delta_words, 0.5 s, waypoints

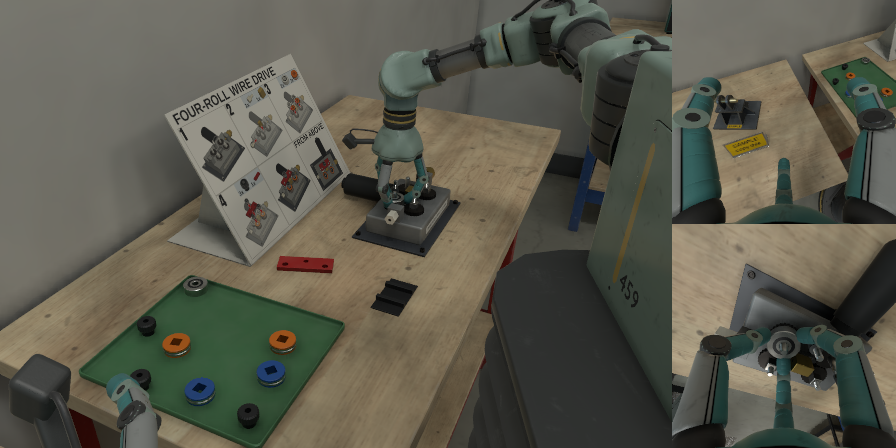R 115 555 1031, 0 100 0, 52 0 85, 34, tips 0 -25 146, 21 12 146, -22 12 146. L -175 319 209, -67 47 58, 46 -35 82, 142, tips 0 82 147, 71 -41 147, -71 -41 147. Base. Camera 624, 0 51 86, 100 0 0

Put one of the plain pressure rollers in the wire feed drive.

R left 1 up 13 near 1 open 6t500497500i502502500m498501500 L right 0 tipaway 0 B501500500
